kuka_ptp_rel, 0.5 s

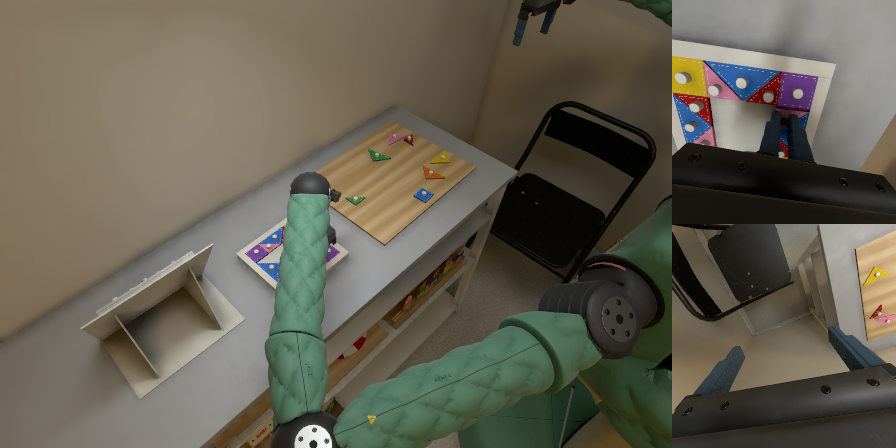R joints 120 55 -92 103 -68 108 -129, 698 -324 307, 0 0 -100, 0 100 0, 110. L joints 125 83 -120 121 96 -92 132, 587 500 39, 0 0 -100, -100 -8 0, 11. Torso joints 458. Camera 5 847 912, 54 -38 -75, -58 -81 -1

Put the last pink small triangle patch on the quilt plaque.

L: PTP_REL {A1 -0.29, A2 0.06, A3 -0.01, A4 0.14, A5 -0.21, A6 0.23, A7 0.09}
L: GRIP(7.8)
